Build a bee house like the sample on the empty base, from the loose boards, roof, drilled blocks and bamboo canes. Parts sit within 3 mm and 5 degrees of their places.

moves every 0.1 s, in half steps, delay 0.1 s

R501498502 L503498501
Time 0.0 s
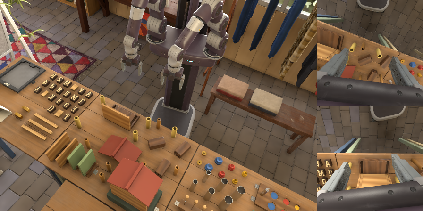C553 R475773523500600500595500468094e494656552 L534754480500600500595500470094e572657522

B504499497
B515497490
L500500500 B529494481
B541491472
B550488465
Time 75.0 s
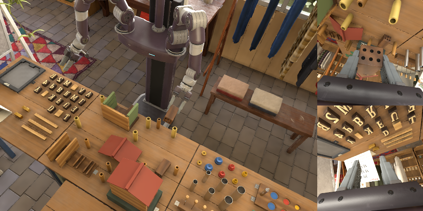C553 R367782534443571459557500418044e416674568 L533774458461574445591521464048e551665511

L409478588508486507500e434470568
L406488590507494502500e435478562
L406498590507502499500e437484550
L403510587506510495500e435492534
L404520584505516491500
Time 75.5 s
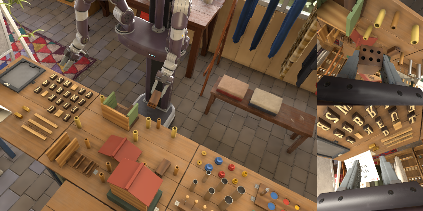C553 R367782534443571459557500418044e416674568 L509772480464577447593522470048e534660526

L404532582503520488500
L404542579502524486500
L406554572499524486500
L409564565496524485500
L414576553492520486500
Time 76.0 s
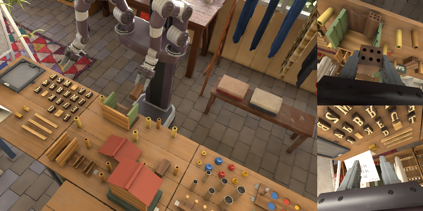C553 R367782534443571459557500418044e416674568 L484784499467582453588509454048e510668531

L421584542491514489500
L435582531494510492500
L451570519496506495500
L472552510498504497500
L483540504
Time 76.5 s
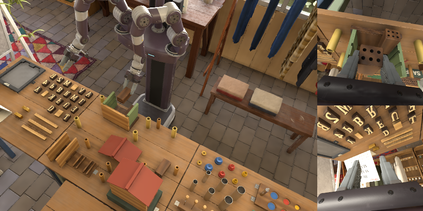C553 R367782534443571459557500418044e416674568 L468803505470581451585500447048e489687535

L479552499498502501500
L473570496
L474572493498500501500
L481556492
L492530496
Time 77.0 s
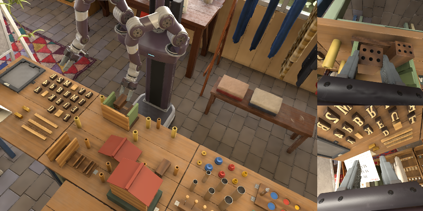C553 R367782534443571459557500418044e416674568 L462820503470581450585499447048e481704533

hold
L502498503
hold
hold
hold
hold
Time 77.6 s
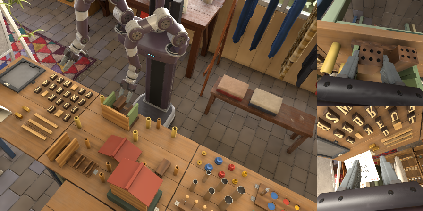C553 R367782534443571459558500418044e416674568 L462821503469581450585499447048e481705533

L504498499
hold
hold
hold
L491514489500500503500
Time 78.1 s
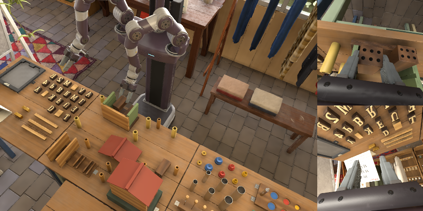C553 R367782534443571459558500418044e416674568 L462821503469581450585499447048e481705533

L480530478501498504500
L478528479502498503500
L482516487502500503500
L491506495
L498502497498500501510
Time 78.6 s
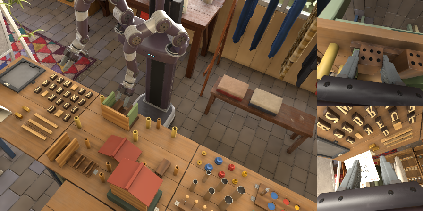C553 R367782534443571459558500418044e416674568 L457827499468581451585502447048e480711530

L501500502
hold
hold
hold
hold
L513490520
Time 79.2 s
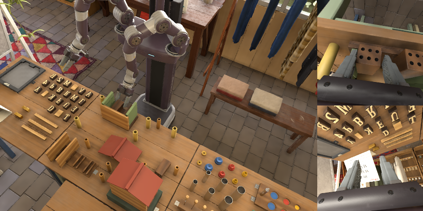C553 R367782534443571459558500418044e416674568 L457827499468580450585502447058e480711530

L528478539501500502516
L540456547503502500500
L549436543507504499500
L561416518513500500500
L571408489515494503500
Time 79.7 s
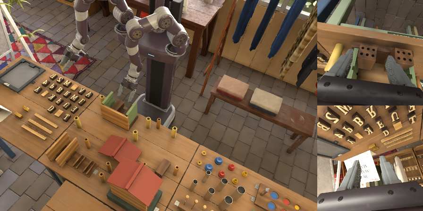C553 R367782534443571459558499418044e416674568 L466816508466582454584504446074e485697534

L581416461518484506500
L586428441519474511500
L588444427518468513500
L589454416515466516500
L589464409511468517500
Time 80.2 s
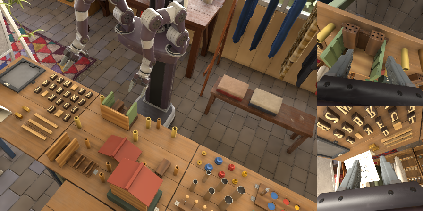C553 R367782534443571459558500418044e416674568 L486797495466586462591520464074e511677518

L588472405508472517500
L585480401504478515500
L583486398500484513500
L582492394496490508500
L579498394494498505500
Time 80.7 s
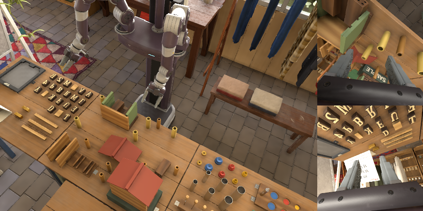C553 R367782534443571459558500418044e416674568 L507792470461583460592535483074e534676504

L575504392492506499500
L574510390488512494500
L571518390487516490500
L566526391486518486500
L561534390485520481500
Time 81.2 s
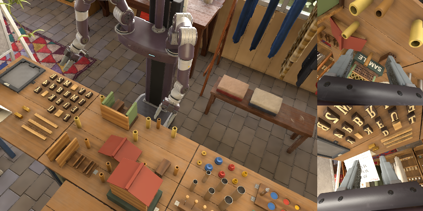C553 R367782534443571459558500418044e416674569 L526795442459581457591530471074e548685490

L553540394484520480500
L544544404484518480500
L532542421486514483500
L520532448488510489500
L511524466491506492500
